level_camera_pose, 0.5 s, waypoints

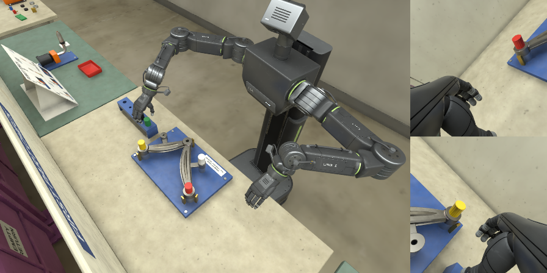R -271 834 801, 0 100 -1, -69 -1 -73, 53, tips 12 7 105, 18 72 105, 4 72 106, -10 72 102, -23 74 92. L 170 812 406, 0 100 0, 83 0 56, 52, tips 13 -7 105, 18 -71 106, 3 -72 106, -10 -72 102, -23 -74 92. Base. Camera 991, -1 77 64, 100 1 0
R432709450500600499431499427053t500500500i500500500m500500500r500500500l500500500 L543703352500600500583500556052t500500500i500500500m500500500r500500500l500500500 B500500500

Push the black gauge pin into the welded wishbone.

R420712470500600500426500433053 L542703352500600500583500556052t500499500i500499500r500501500 B500499500
